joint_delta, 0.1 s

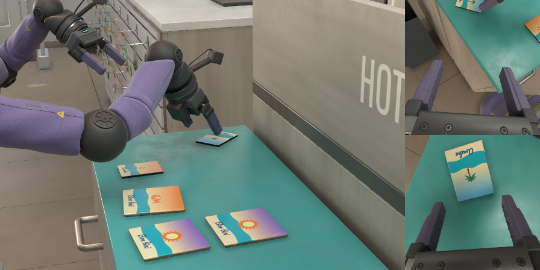R joints 82 12 -56 80 -127 84 21, 512 27 46, 44 31 -84, 57 -82 -1, 68. L joints 28 68 18 137 -90 78 10, 357 190 145, 64 -48 -60, -61 -79 -2, 68. Torso joints 200. Camera 241 -1167 442, 21 92 -32, 97 -23 -3

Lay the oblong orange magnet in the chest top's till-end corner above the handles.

R481547503630494596637500 L500500500500500500500500
